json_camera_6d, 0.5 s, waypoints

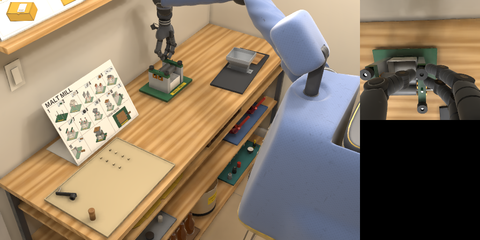R -79 -338 2255, -2 78 62, 62 -48 62, 16, tips 0 -20 176, 15 20 178, -15 18 178. Base. Camera 1297, 1 -78 -63
{"arm": {"position": [-0.079, -0.338, 2.255], "rotation": [-0.785, -0.396, 0.476, 0.619, -0.482, 0.620], "gripper": 0.016, "thumb": [0.000, -0.020, 0.176], "index": [0.015, 0.020, 0.178], "middle": [-0.015, 0.018, 0.178]}, "base": [0.000, 0.000, 0.000]}

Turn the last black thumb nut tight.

{"arm": {"position": [-0.081, -0.339, 2.257], "rotation": [-0.331, -0.595, 0.733, 0.944, -0.196, 0.266], "gripper": 0.000, "thumb": [0.000, -0.010, 0.173], "index": [0.015, 0.010, 0.175], "middle": [-0.015, 0.011, 0.175]}, "base": [0.000, 0.001, 0.000]}
